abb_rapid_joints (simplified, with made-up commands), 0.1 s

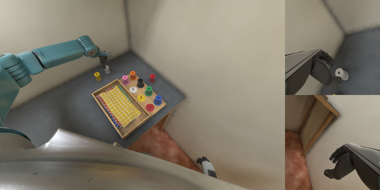R joints 33 55 -121 110 -42 -72 128, 201 -268 663, 10 0 -100, 100 0 10, 34, tips 15 22 125, 21 71 125, 4 71 126. L joints 65 53 -74 78 41 -53 60, 598 404 858, 0 0 -100, -93 -37 0, 49, tips 15 -15 125, 21 -79 126, 4 -79 126. Torso joints 325. Base. Camera 128 19 1367, 51 15 -85, 27 -96 0
T_ROB_R: MoveAbsJ [33.3,54.6,-121.2,109.9,-41.9,-72.2,128.5], v10, fine, tool0;
T_ROB_R: g_MoveTo 34.4;
T_ROB_R: Set_thumb [15.2,22.0,124.6];
T_ROB_R: Set_index [21.3,71.4,125.3];
T_ROB_R: Set_middle [4.1,71.4,125.5];
T_ROB_L: MoveAbsJ [64.7,52.9,-73.7,77.7,41.2,-53.5,59.9], v10, fine, tool0;
T_ROB_L: g_MoveTo 49.1;
T_ROB_L: Set_thumb [15.2,-14.9,124.7];
T_ROB_L: Set_index [21.2,-79.1,125.5];
T_ROB_L: Set_middle [4.4,-78.9,125.8];
Set_torso [325.5];
Set_base [0.0,0.0,0.0];

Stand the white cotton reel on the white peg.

T_ROB_R: g_MoveTo 34.3;
T_ROB_R: Set_thumb [15.6,22.0,124.6];
T_ROB_R: Set_index [21.2,71.5,125.3];
T_ROB_R: Set_middle [4.1,71.5,125.5];
T_ROB_L: MoveAbsJ [63.8,52.3,-73.8,76.5,40.6,-52.3,60.0], v50, fine, tool0;
T_ROB_L: g_MoveTo 49.2;
T_ROB_L: Set_thumb [15.4,-15.4,124.7];
T_ROB_L: Set_index [21.1,-78.8,125.5];
T_ROB_L: Set_middle [4.4,-79.0,125.8];
Set_base [-0.1,0.1,0.0];
